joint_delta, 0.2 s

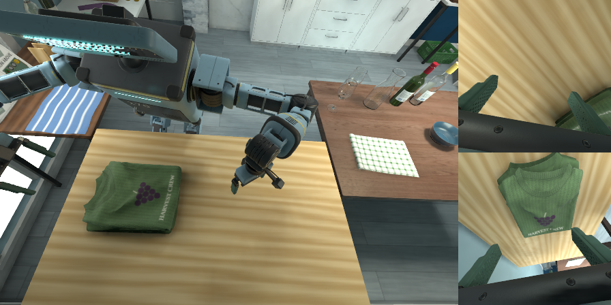R joints 116 45 -62 97 -65 93 -41, 498 -158 304, -8 53 -85, -99 -16 -1, 110. L joints 105 91 -59 122 -80 104 -104, 357 447 223, 0 -1 -100, 69 -72 1, 110. Torso joints 387. Base. Camera 665 378 890, -52 -2 -85, -18 98 9

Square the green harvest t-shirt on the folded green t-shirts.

done
